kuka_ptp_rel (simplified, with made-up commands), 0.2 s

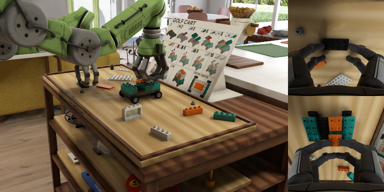R joints -14 17 36 62 115 154 127, 564 -79 90, 0 -1 -100, 100 3 0, 16, tips 19 -17 132, 18 15 131, -18 6 130, -18 -6 130. L joints 0 -25 60 75 126 141 33, 437 198 26, 1 0 -100, 5 100 0, 54, tips 18 35 135, 18 -35 135, -18 -35 135, -18 36 135. Torso joints 754. Base. Camera -14 -950 404, 50 80 -34, 85 -53 1

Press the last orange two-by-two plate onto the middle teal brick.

R: PTP_REL {A1 -0.49, A2 0.26, A3 -1.27, A4 0.71, A5 1.15, A6 -1.08, A7 2.20}
R: GRIP(1.6)
L: GRIP(54.6)
